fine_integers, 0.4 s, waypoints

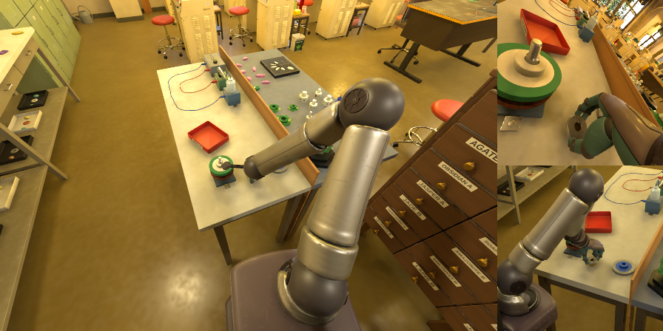R 505 60 31, 0 0 -100, 98 -22 0, 40, tips 15 18 124, 24 73 126, 6 73 125, -10 42 56, -22 41 51. Camera 17 143 734, 61 -8 -79, -13 -99 0
50505,6007,3058,24508,19610,16,4038,1517,1775,12447,2421,7324,12578,594,7302,12522,-1038,4243,5588,-2193,4120,5105

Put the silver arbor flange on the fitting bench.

50486,5967,3051,24486,19709,-45,4287,1519,1542,12453,2414,7528,12578,594,7508,12524,-965,4190,5603,-2118,4039,5190
